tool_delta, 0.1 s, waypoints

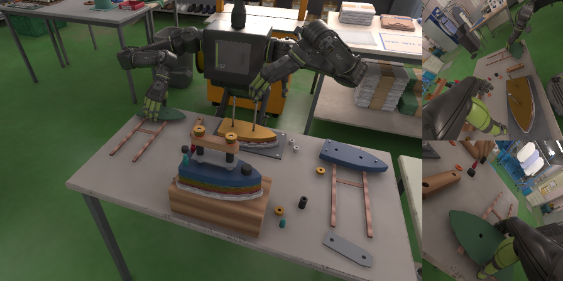R -222 649 972, -14 99 2, -27 -2 -96, 96, tips 15 -10 124, 21 103 125, 4 103 126, -12 102 122, -28 98 105. L 186 445 766, 0 100 5, 100 0 8, 86, tips 15 4 124, 21 -97 126, 4 -97 125, -13 -97 122, -28 -98 106. Base. Camera 667, 0 64 77, 100 0 0

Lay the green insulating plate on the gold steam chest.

R497501478499500500487t500509502i500496501m500498500r500497501l500500500 L500501500500500500501t500500500i500500500m500501500r500500500l500501501 B500501500
